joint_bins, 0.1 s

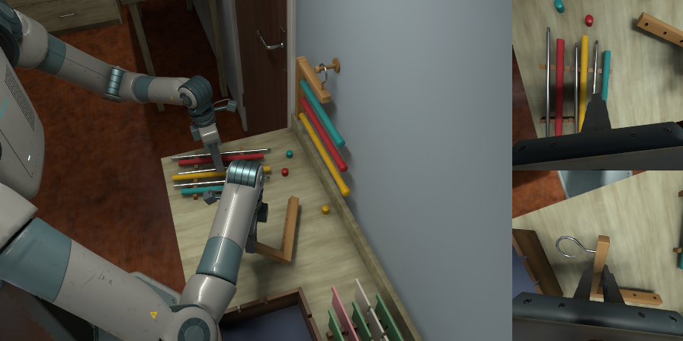R joints 40 28 -59 104 -130 101 -95, 525 -137 88, -2 1 -100, 42 91 0, 19. L joints 25 30 -42 114 -137 98 -127, 504 153 87, 10 -17 -98, 1 -99 17, 0. Torso joints 856. Base. Camera 428 -739 1029, 14 66 -74, 96 -27 -6

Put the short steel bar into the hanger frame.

127 128 129 128 130 128 129 0 127 129 129 128 130 127 127 1 128 128 128 128
